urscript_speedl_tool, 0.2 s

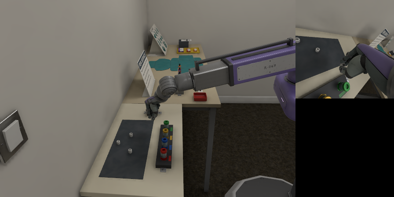R -13 580 932, -1 100 0, -54 -1 84, 7, tips 16 35 122, 24 57 122, 6 57 123, -8 28 65, -17 31 57. Base. Camera 671, -3 46 89, 100 6 0

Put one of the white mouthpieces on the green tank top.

speedl(in_tool([-0.140, -0.116, -0.003, 0.03, 0.01, -0.29]), a=5)
rq_move(255)
set_thumb([0.000, 0.000, 0.000])
set_index([0.000, 0.000, 0.000])
set_middle([0.000, 0.000, 0.000])
set_ring([0.000, 0.000, 0.000])
set_little([0.000, 0.000, 0.000])
set_base([0.000, 0.000, 0.00])
